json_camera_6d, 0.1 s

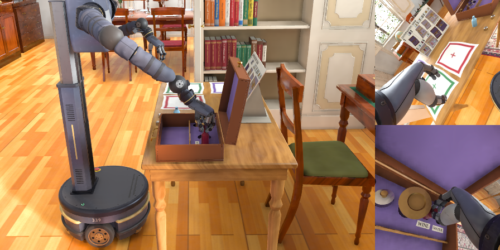R 73 16 1627, 3 93 38, 99 3 -16, 4, tips 15 36 124, 24 55 126, 6 55 125, -10 43 56, -22 42 51. L -185 -394 2329, 1 92 39, -87 -18 46, 52, tips 15 -13 125, 23 -81 126, 6 -80 125, -10 -40 66, -22 -39 59. Base. Camera 742, -2 -92 -39
{"right": {"position": [0.073, 0.016, 1.627], "rotation": [0.157, -0.378, 0.912, 0.987, 0.029, -0.158], "gripper": 0.004, "thumb": [0.015, 0.036, 0.124], "index": [0.024, 0.055, 0.126], "middle": [0.006, 0.055, 0.125], "ring": [-0.010, 0.043, 0.056], "little": [-0.022, 0.042, 0.051]}, "left": {"position": [-0.185, -0.394, 2.329], "rotation": [-0.499, 0.342, -0.796, -0.867, -0.184, 0.464], "gripper": 0.052, "thumb": [0.015, -0.013, 0.125], "index": [0.023, -0.081, 0.126], "middle": [0.006, -0.080, 0.125], "ring": [-0.010, -0.040, 0.066], "little": [-0.022, -0.039, 0.059]}, "base": [0.000, 0.000, 0.000]}

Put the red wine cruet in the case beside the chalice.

{"right": {"position": [0.073, 0.021, 1.629], "rotation": [0.157, -0.378, 0.912, 0.987, 0.028, -0.159], "gripper": 0.000, "thumb": [0.017, 0.053, 0.118], "index": [0.022, 0.046, 0.122], "middle": [0.006, 0.048, 0.121], "ring": [-0.010, 0.043, 0.056], "little": [-0.022, 0.042, 0.051]}, "left": {"position": [-0.185, -0.394, 2.330], "rotation": [-0.499, 0.342, -0.797, -0.867, -0.183, 0.464], "gripper": 0.052, "thumb": [0.015, -0.014, 0.125], "index": [0.023, -0.081, 0.126], "middle": [0.006, -0.081, 0.125], "ring": [-0.010, -0.040, 0.066], "little": [-0.021, -0.039, 0.059]}, "base": [0.000, 0.000, 0.000]}
